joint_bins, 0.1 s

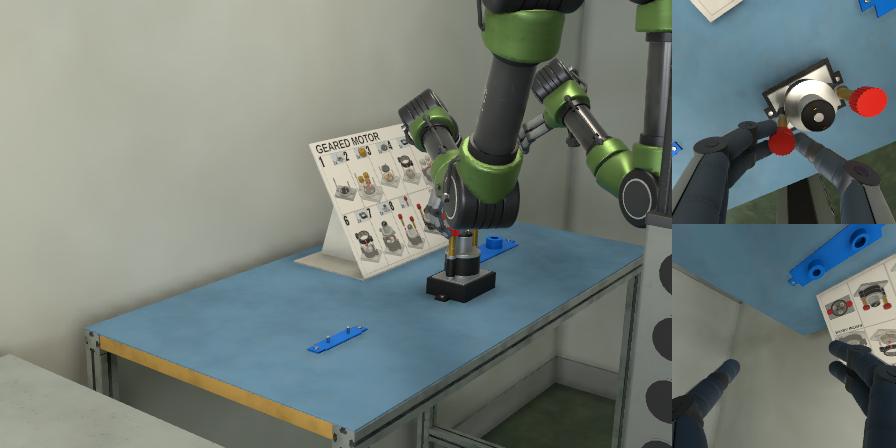R joints 25 -11 134 -51 -85 -76, 411 -500 262, 56 -47 -68, 60 80 -7, 89, tips 0 -54 145, 12 53 147, -12 53 147. L joints -40 19 89 40 -99 108, 423 -160 137, 0 0 -100, -53 -85 0, 16, tips 0 17 145, 12 -15 147, -12 -17 146. Torso joints 740. Base. Camera -541 1368 646, 61 -74 -27, -77 -64 1

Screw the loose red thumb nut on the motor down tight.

128 128 128 128 128 128 182 128 128 128 128 128 128 128 128 128 128 132 122 131 117 112 1 128 128 128 128 128 128 128 128 128 128 128 128 128
